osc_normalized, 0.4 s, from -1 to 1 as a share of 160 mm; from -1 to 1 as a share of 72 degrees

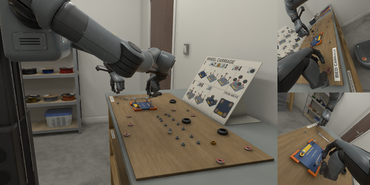R 510 168 972, -4 1 -100, -12 99 2, 1, tips 17 33 107, 25 56 109, 6 45 64, -14 42 56. L 349 437 935, 0 0 -100, -47 88 0, 15, tips 17 -25 107, 26 -67 109, 6 -44 74, -13 -41 66. Base. Camera 243 -835 1243, 19 95 -23, 98 -19 0

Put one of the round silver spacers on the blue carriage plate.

[-0.027, -0.012, -0.056, 0.001, 0.031, 0.000, 1.00, 0.000, 0.000, 0.000, 0.000, 0.000, 0.000, 0.000, 0.000, 0.000, 0.000, 0.000, 0.000, 0.000, 0.000, 0.000, 0.000, 0.000, 0.000, 0.69, 0.000, 0.000, 0.000, 0.000, 0.000, 0.000, 0.000, 0.000, 0.000, 0.000, 0.000, 0.000, 0.000, 0.000, 0.000]
